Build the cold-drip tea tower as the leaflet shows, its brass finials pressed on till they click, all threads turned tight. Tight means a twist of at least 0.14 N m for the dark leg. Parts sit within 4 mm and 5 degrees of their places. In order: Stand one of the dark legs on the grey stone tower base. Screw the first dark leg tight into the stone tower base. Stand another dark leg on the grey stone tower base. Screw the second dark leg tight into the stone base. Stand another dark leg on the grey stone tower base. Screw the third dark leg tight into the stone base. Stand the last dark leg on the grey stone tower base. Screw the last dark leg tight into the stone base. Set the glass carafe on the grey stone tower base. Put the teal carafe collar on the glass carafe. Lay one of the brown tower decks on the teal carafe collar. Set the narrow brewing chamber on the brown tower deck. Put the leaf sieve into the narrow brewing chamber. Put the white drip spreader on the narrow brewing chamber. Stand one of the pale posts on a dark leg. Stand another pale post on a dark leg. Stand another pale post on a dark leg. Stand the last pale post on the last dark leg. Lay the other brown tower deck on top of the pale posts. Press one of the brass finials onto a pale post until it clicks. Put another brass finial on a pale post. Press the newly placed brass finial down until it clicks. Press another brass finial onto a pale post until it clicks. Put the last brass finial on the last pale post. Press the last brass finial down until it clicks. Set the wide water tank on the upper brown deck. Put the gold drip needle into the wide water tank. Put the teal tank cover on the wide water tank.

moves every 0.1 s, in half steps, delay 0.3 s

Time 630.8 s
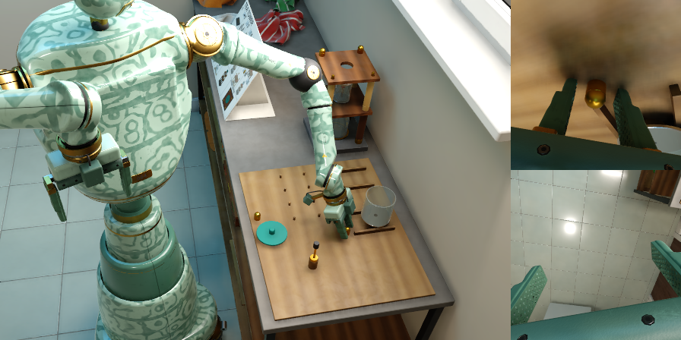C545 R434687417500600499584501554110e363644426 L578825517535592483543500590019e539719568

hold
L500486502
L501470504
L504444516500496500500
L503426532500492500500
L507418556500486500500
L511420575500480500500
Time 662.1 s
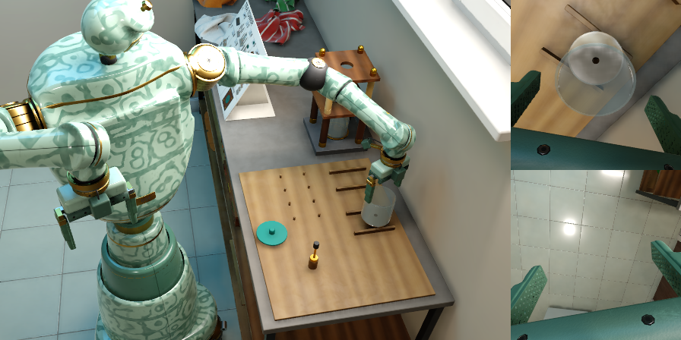C545 R434707417500600499584501554110e362664423 L601797530500600499582500558110e545722572

L500528500
L498520500
hold
L500502500
hold
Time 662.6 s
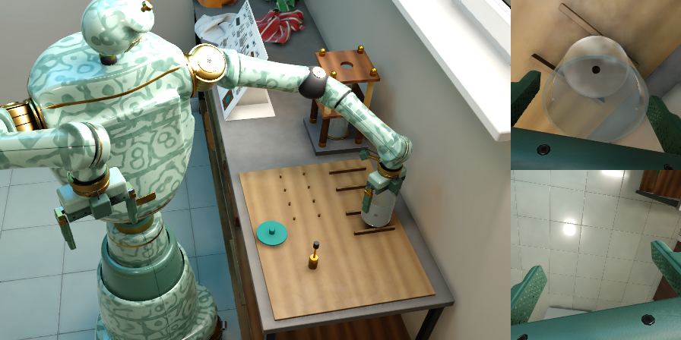C545 R434707417500600499584501554110e362664423 L601806530500600499582501558110e545725569

L500498500502500500468
hold
L498500500
hold
hold
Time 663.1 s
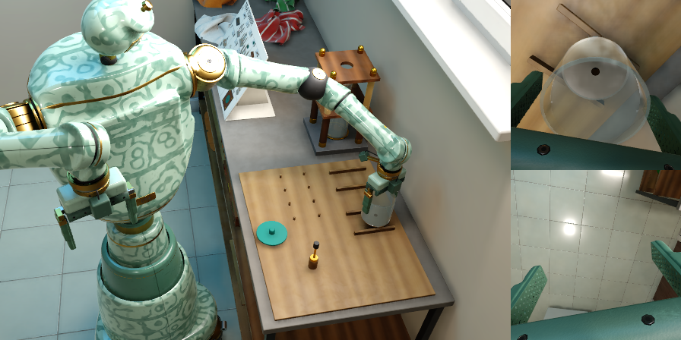C545 R434707417500600499584501554110e362664423 L601807530500600500582500558088e545726568

hold
L498488500
L498474500
L498446500
L494422499
L489404498
L485396497498500500500
